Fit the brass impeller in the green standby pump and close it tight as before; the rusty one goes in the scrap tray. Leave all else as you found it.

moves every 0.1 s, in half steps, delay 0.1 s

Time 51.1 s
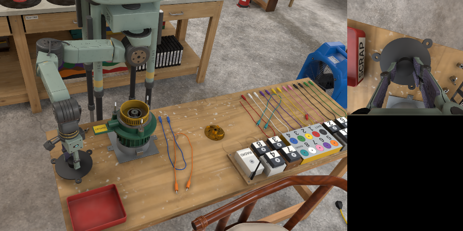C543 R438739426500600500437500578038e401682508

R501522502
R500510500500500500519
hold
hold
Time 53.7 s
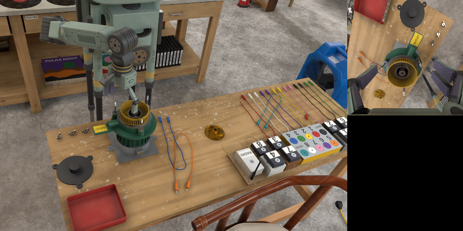C543 R479686458499600499424500565120e410655508

R533564526501498497500
R511580506501498497500
R503576501
R501556502
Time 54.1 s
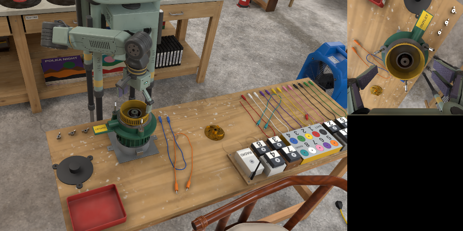C543 R488698465500600500422500562120e410660504

R500540500500500500484
R500520500
R500508500
R500502500
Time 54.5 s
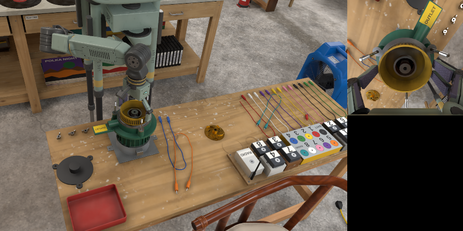C543 R488705465500600500422500562115e409662504

hold
hold
hold
hold
R500478500
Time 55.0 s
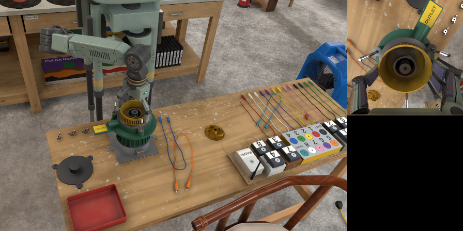C543 R488705465500600500422500562106e409662504

R500452500
R500428500
R497420497
R475426480
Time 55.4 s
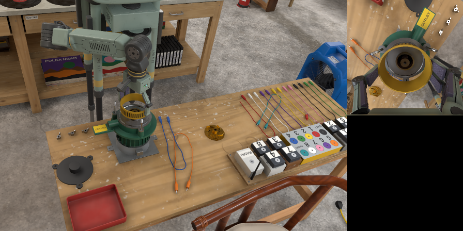C543 R488692465500600500422500562106e411656505

R448442458e497498508
R418476437e484520508
R405506425e481508524
R399524421e482504526
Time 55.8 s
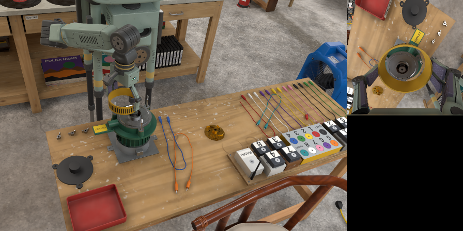C543 R474686453500600501422500562106e409657508

R397528421
R400542423
R406556427e490516506
R412576431e490516506
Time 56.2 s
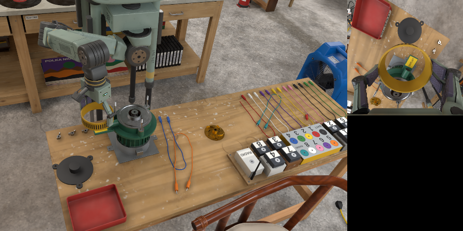C543 R453694438501600501422500562106e406661509

R424588441
R438610451
R454620464
R470630477
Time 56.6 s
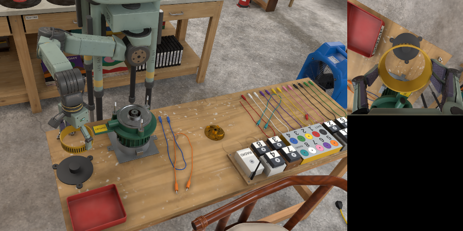C543 R441711428500600501422500562106e405666508

R484630487
R496618495
R500596500
R500568500
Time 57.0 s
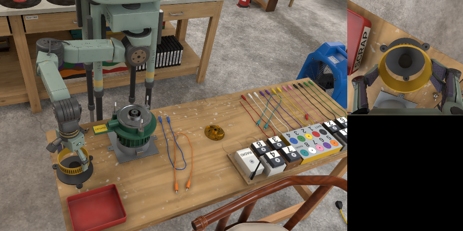C543 R438736426500600501422500562106e402679508

R500542500
R500522500
R500510500500500500514
hold
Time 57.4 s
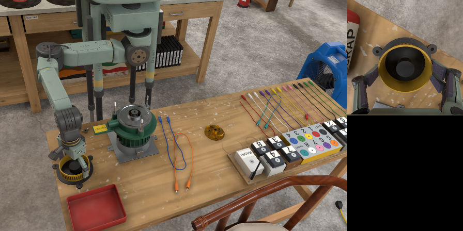C543 R438744426500600500422500562106e401684508

hold
hold
hold
hold
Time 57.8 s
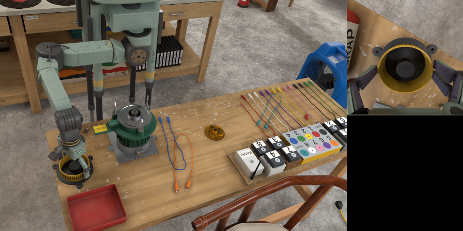C543 R438744426500600500422500562120e401684508

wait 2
R500470500
R500440500
R501414502
R503404503500500500460
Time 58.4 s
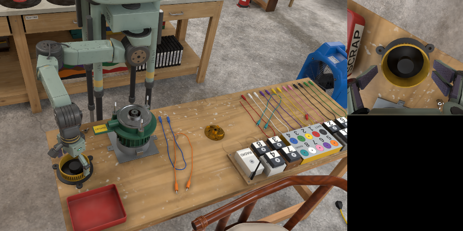C543 R438736426500600500422500562120e402678508

R512390508500500500460
R524382517500500500460e512446504
R537384529500500500460e513448506
R552394540502500499461
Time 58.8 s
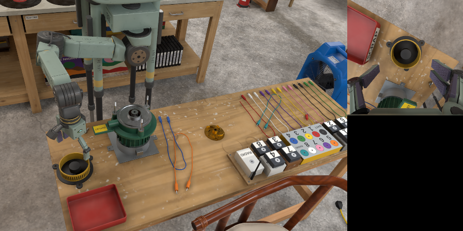C543 R441716428500600500422500562111e403670509

R567406552
R579420562
R588440569
R594454573e511476500
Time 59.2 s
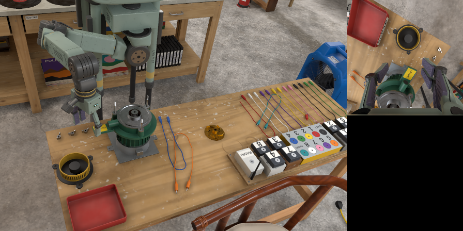C543 R456695439500600500422500562072e407657512

R598464576e512486491
R600470577e514490482
R600476577e520494473
R599486576e521498466
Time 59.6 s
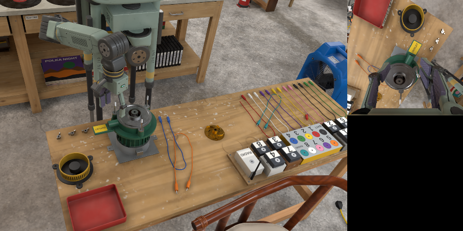C543 R473688453499600500422500562072e409654510

R569522553e511504479
R539558530e498512490
R515578511e488526496
R506576504e486532497
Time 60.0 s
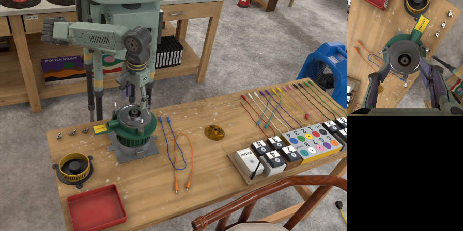C543 R488691464499600500422500562072e411654506

R502560499e488530496
R500540500499500498472
R500520500
hold
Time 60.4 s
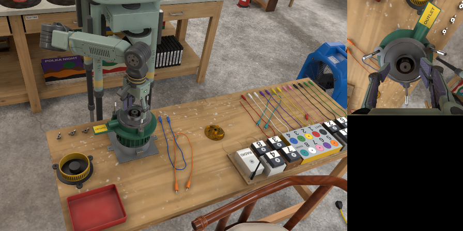C543 R488704465500600500422500562067e409660505

hold
hold
R500500500
hold
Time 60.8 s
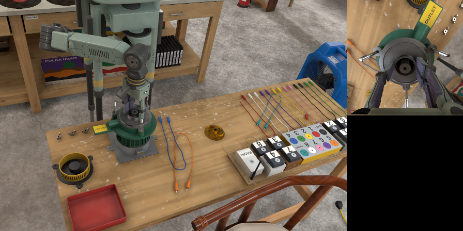C543 R488705465500600500422500562053e409661505

R500496500
R500478500
R500454500
R500432500
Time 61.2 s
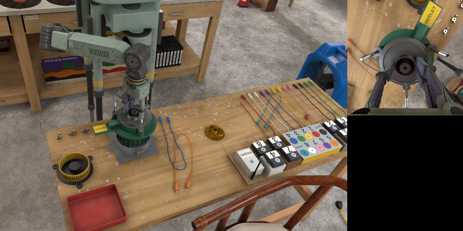C543 R488703465501600500422500562052e409660505

R497422499
R484418487e513476499
R465428470501498502500e505498492
R433458447e494518496
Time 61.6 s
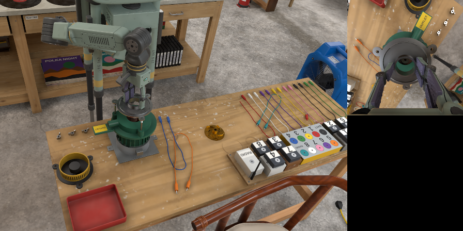C543 R486686463501600500422501562052e412654506

R412490431500496500500e483520511
R400510423e481508524
R397514421498498501500e487492528
R397526421499498503500e489504517
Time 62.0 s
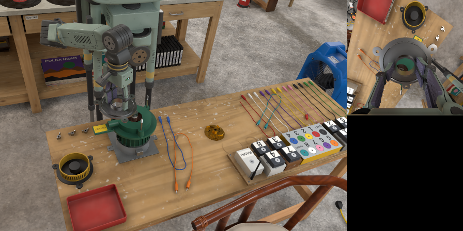C543 R469684449501600501420500561052e409656509

R402536424498496501500e489520500
R409556430498496501500e486538492
R418572437e489528498
R433594447499498503500e490522502
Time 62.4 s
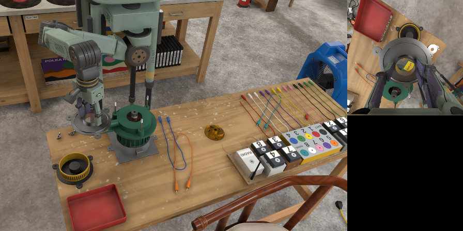C543 R449693435501600501419500559052e406662508

R445608457499496503500e487532501
R461620470498496501500
R476622481498496501500
R488614492
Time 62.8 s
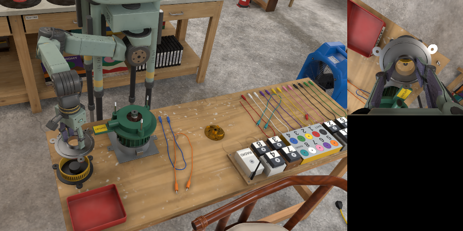C543 R439714426500600501418500557052e404671508

R497598497498496501500
R500566500
R501544502
R501520502
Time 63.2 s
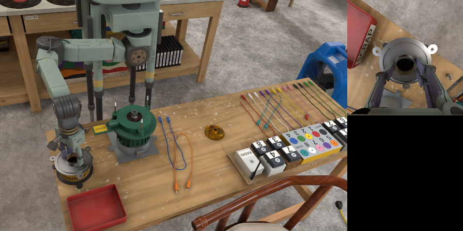C543 R438732426500600500417500555052e402678508

R501510502500500500520
hold
hold
hold
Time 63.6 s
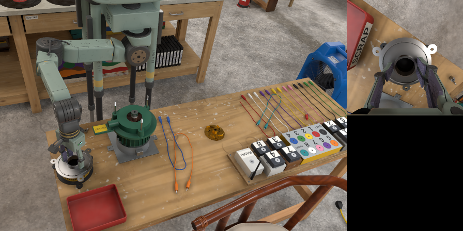C543 R438734426500600500417500555063e402679508

hold
hold
hold
hold
R500470500500502500500
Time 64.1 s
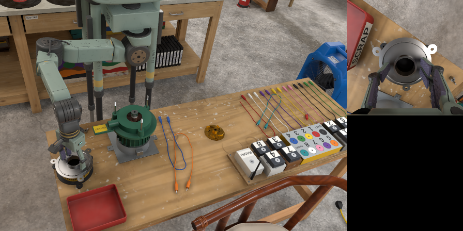C543 R438734426500600500417500555072e402679508

R502436499500506500466
R508402503500518500500
R515388511500528500500
R528380522500534500500
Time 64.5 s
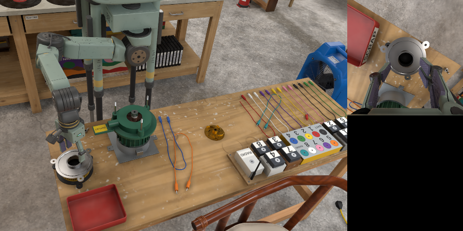C543 R440717427500600499423500564062e404669509

R543384535502536499500
R561400547502536499500
R576418559502536499500e513456512
R588438567502534499500e508478505
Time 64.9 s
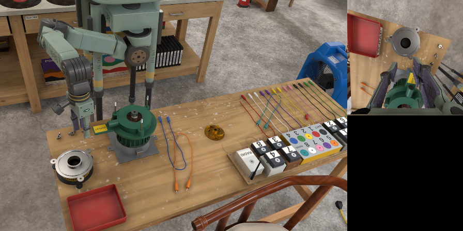C543 R449698434500600500440500580038e406659511

R594454573502534499500e505494496
R600466577502536499500e506498489
R600472577502536499500e511496483
R603476579502536499500e517492476
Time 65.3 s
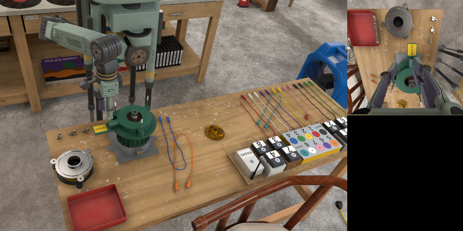C543 R468688449500600499461500592038e408655511

R599484576502534499500e522490472
R577516561502528499500e514496482
R555550543502522499500e505504490
R527572520501514497500e493520494
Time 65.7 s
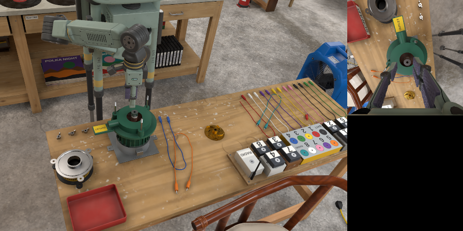C543 R486688463499600499483500598038e412653507

R511576506
R500560500
R500540500502498499477
R500520500
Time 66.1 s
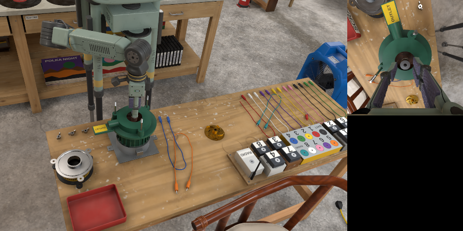C543 R488702465500600500487500599037e410658506

R500508500500500500500
hold
hold
R500500500500452500500
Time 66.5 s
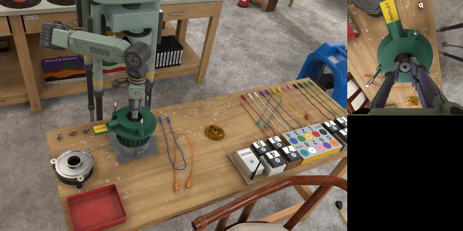C543 R488703465500600500487500599024e409658506

R500500500500406500500
R500500500499382498500e499534481
R500500500499382498500e498504501
R500500500499380498500e500502500
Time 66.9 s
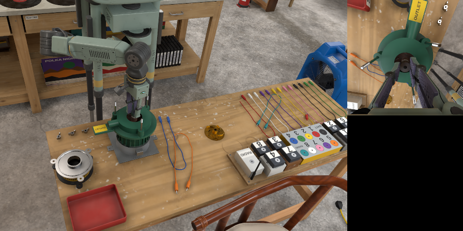C543 R488703465500600500424500565023e409664503

R500500500500380500500e499504498
R500500500500382500500e502498499
R500500500500382500500e502498499
R500500500499380498500e500502500
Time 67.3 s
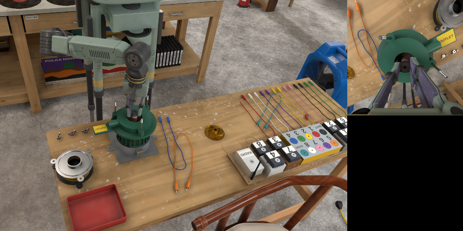C543 R488703465500600500400500498023e409664503

R500500500499380498500e500502500
R500500500500382500500e499504498
R500500500500380500500e500500500
R500500500500378500500e500494504
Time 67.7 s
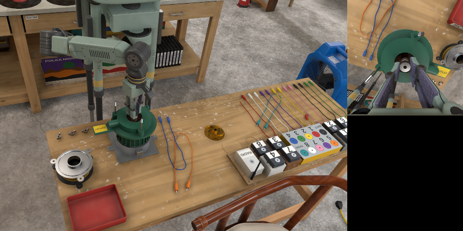C543 R488703465500600500436500423023e409664503

R500500500500382500500e501496502
R500500500500382500500e500500500
R500500500500380500500e499504498
R500500500500380500500e501504497
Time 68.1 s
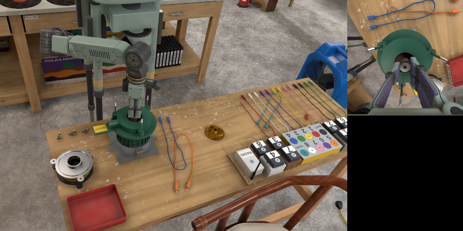C543 R488703465500600500524500403023e409664503

R502500499500378500500e500500500
R502500499500378500500e501494502
R500500500500382500500e499496503
R500500500500380500500e500500500
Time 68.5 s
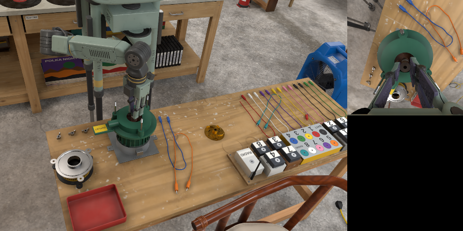C543 R488703465500600500589500454023e409663503

R500500500500380500500e500502500
R502500499500380500500e500506496
R502500499500382500500e499502498
R502500499500380500500e500518489
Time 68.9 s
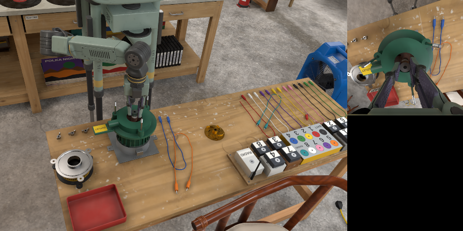C543 R488703465500600500594500535023e409664502

R500500500500388500515
R500500500500426500500
R502500499500476500500
R500500500500540500500e499476513
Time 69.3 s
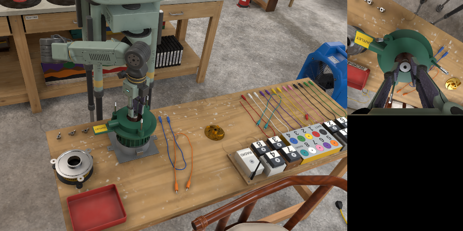C543 R488703465500600500563500578034e410670499

R500500500500592500500
R500500500500620500500e498434539
R500500500500624500500
R498500501502624499500e502458527
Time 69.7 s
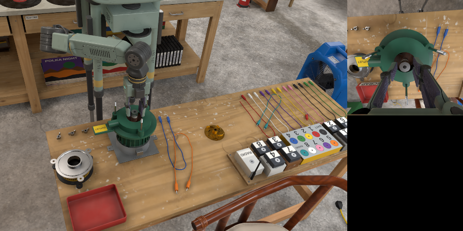C543 R488703465499600500599501515038e410658506

R500500500499624498500e498494507
R500500500500626500500e499500503
R500500500500624500500e500500500
R500500500500622500500e500500500
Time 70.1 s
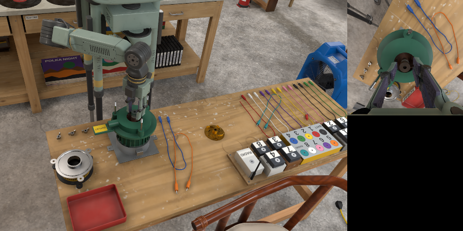C543 R488703465500600500574500432038e410656507

R500500500500622500500e499498503
R500500500500626500500e501494504
R500498500500624500500e500500500
R500500500500626500500e498510494
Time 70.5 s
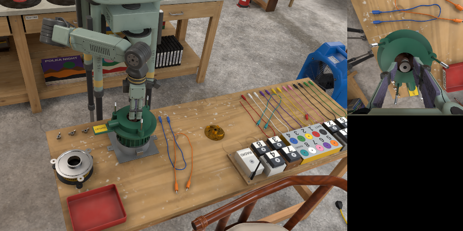C543 R488703465500600500495500400038e410656507

R500500500500624500500e499504498
R500500500500626500500e501496502
R500500500500628500500e501498502
R500500500500624500500e500500500
